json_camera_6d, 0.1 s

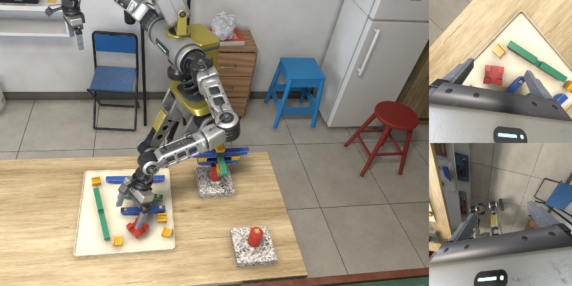R -588 -437 1628, -10 72 69, -53 -62 58, 110. L -289 240 1292, -39 84 38, -65 -54 53, 110. Base. Camera 1204, 10 -72 -69
{"right": {"position": [-0.588, -0.437, 1.628], "rotation": [-0.841, 0.309, -0.444, -0.532, -0.621, 0.575], "gripper": 0.110}, "left": {"position": [-0.289, 0.240, 1.292], "rotation": [-0.650, 0.043, -0.759, -0.654, -0.539, 0.530], "gripper": 0.110}, "base": [0.000, 0.000, 0.000]}

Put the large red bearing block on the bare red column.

{"right": {"position": [-0.588, -0.437, 1.628], "rotation": [-0.841, 0.309, -0.444, -0.532, -0.621, 0.575], "gripper": 0.110}, "left": {"position": [-0.269, 0.245, 1.304], "rotation": [-0.629, 0.141, -0.764, -0.697, -0.538, 0.474], "gripper": 0.110}, "base": [0.000, 0.000, 0.000]}
